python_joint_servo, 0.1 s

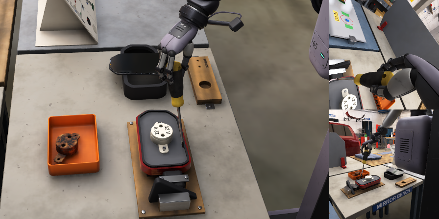R joints 157 9 20 128 -25 7 4, 445 -3 264, 5 12 -99, 83 54 11, 25, tips 13 18 105, 21 56 105, 5 56 105, -8 36 47. Torso joints 809. Base. Camera 665 871 969, -17 -73 -67, -98 18 6
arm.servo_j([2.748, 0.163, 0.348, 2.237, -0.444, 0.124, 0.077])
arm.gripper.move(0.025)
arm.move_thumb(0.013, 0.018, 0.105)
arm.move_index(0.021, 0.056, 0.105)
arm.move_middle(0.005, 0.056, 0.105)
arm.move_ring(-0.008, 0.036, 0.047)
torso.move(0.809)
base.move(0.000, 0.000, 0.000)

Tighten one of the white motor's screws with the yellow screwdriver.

arm.servo_j([2.848, -0.182, 0.378, 2.175, -0.412, 0.104, 0.059])
arm.gripper.move(0.011)
arm.move_thumb(0.016, 0.047, 0.095)
arm.move_index(0.018, 0.041, 0.100)
arm.move_middle(0.005, 0.043, 0.100)
